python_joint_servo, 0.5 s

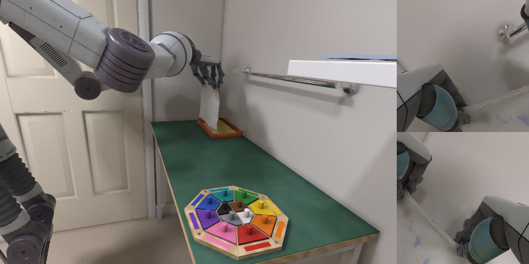R joints 64 17 -64 85 7 -59 57, 855 92 1012, 40 7 -92, 90 16 40, 0, tips 20 50 153, 35 58 153, 6 64 156. L joints 40 13 -5 89 10 -58 6, 878 278 1012, 40 0 -92, -92 -2 -40, 0, tips 21 -49 153, 27 -67 156, 6 -57 153. Torso joints 559. Base. Camera 355 -900 1128, 37 87 -31, 92 -38 3
right.servo_j([1.120, 0.290, -1.114, 1.477, 0.126, -1.037, 0.996])
right.gripper.move(0.000)
right.move_thumb(0.020, 0.050, 0.153)
right.move_index(0.035, 0.058, 0.153)
right.move_middle(0.006, 0.064, 0.156)
left.servo_j([0.691, 0.234, -0.080, 1.557, 0.170, -1.018, 0.113])
left.gripper.move(0.000)
left.move_thumb(0.021, -0.049, 0.153)
left.move_index(0.027, -0.067, 0.156)
left.move_middle(0.006, -0.057, 0.153)
torso.move(0.559)
base.move(0.000, 0.000, 0.000)

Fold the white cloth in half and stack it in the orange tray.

right.servo_j([1.085, 0.291, -1.121, 1.453, 0.080, -0.993, 1.015])
right.move_thumb(0.024, 0.075, 0.143)
right.move_index(0.029, 0.044, 0.147)
right.move_middle(0.007, 0.052, 0.150)
left.servo_j([0.669, 0.226, -0.084, 1.516, 0.157, -0.957, 0.113])
left.move_thumb(0.024, -0.077, 0.142)
left.move_index(0.029, -0.046, 0.147)
left.move_middle(0.007, -0.052, 0.150)
